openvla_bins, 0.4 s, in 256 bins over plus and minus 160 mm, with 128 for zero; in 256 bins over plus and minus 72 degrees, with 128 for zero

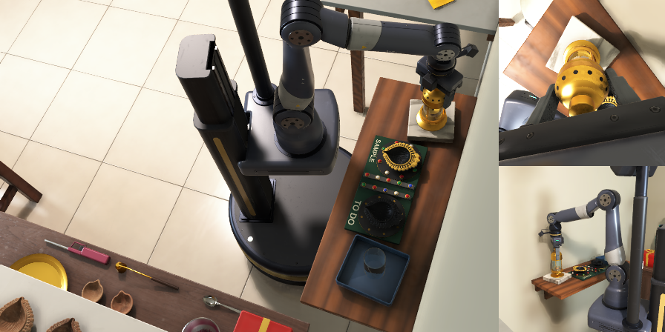R 495 -189 1545, 19 45 88, 63 63 -46, 69. Camera 1514, -19 -44 -88

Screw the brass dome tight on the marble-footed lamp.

128 128 128 128 128 128 208
